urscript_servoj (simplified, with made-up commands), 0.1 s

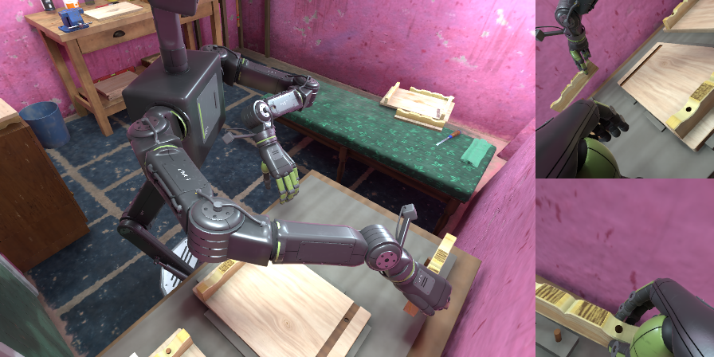R joints 95 48 -107 64 -99 37 -123, 692 -364 144, 20 31 -93, 90 -43 5, 19, tips 16 26 124, 23 61 125, 5 60 125, -10 42 56, -22 41 52. L joints 75 7 -83 124 39 -85 68, 324 -136 150, 8 -11 -99, -70 70 -13, 62, tips 15 -8 125, 21 -85 126, 4 -85 125, -12 -86 122, -27 -88 109. Torso joints 441. Base. Camera 417 -751 797, -14 71 -69, 98 19 1
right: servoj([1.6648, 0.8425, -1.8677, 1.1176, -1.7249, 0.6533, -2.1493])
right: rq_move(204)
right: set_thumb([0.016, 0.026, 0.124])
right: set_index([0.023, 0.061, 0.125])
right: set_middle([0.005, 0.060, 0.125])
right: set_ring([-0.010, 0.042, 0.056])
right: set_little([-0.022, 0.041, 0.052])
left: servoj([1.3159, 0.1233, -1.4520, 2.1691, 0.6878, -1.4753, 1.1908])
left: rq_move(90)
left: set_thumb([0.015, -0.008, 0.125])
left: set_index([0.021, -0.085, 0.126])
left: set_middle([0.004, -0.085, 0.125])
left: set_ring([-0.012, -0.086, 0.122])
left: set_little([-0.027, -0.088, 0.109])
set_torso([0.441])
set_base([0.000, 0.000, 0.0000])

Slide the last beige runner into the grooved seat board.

right: servoj([1.7364, 0.8864, -1.8943, 1.3142, -1.8497, 0.6832, -2.1134])
right: rq_move(243)
right: set_thumb([0.018, 0.057, 0.113])
right: set_index([0.022, 0.048, 0.121])
right: set_middle([0.005, 0.045, 0.118])
right: set_ring([-0.011, 0.043, 0.056])
right: set_little([-0.021, 0.041, 0.051])
left: servoj([1.3525, 0.2186, -1.4211, 2.2437, 0.7411, -1.4160, 1.0235])
left: set_little([-0.027, -0.087, 0.109])
set_base([0.000, 0.000, 0.0004])
